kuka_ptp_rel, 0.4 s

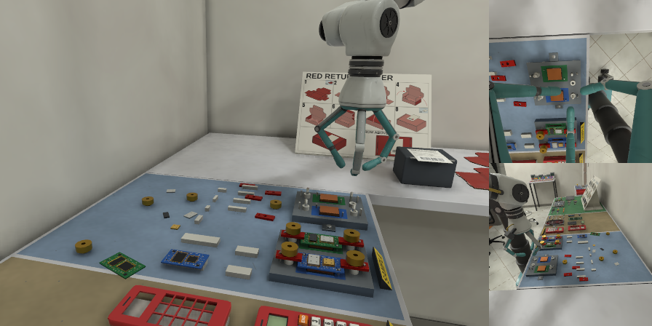R joints 34 93 -66 134 -112 66 79, 231 -334 72, 0 1 -100, -84 54 1, 39, tips 0 -26 168, 22 13 168, -23 13 168. Torso joints 493. Base. Camera 308 315 298, 21 -93 -30, -97 -22 2

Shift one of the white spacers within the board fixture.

PTP_REL {A1 -0.16, A2 0.23, A3 -0.07, A4 0.18, A5 -0.09, A6 -0.19, A7 7.25}
GRIP(25.5)
SET_thumb({thumb_x 0.0, thumb_y 2.7, thumb_z -0.5})
SET_index({index_x -3.0, index_y -1.7, index_z -1.5})
SET_middle({middle_x 3.1, middle_y -1.7, middle_z -1.5})
